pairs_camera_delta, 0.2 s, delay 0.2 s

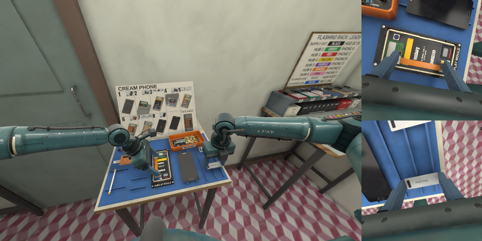R 143 184 513, 0 82 57, 98 -11 17, 65. L -104 183 515, 49 65 58, 21 56 -80, 86. Base. Camera 480, 0 -82 -58

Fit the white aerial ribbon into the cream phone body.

R: position x=+0 y=+0 z=+0 rotation rx=+0.0 ry=+0.1 rz=+0.0 grip=-1 | L: position x=-34 y=+0 z=-15 grip=+22 | base forward=+0 left=+0 turn_left=+0.0
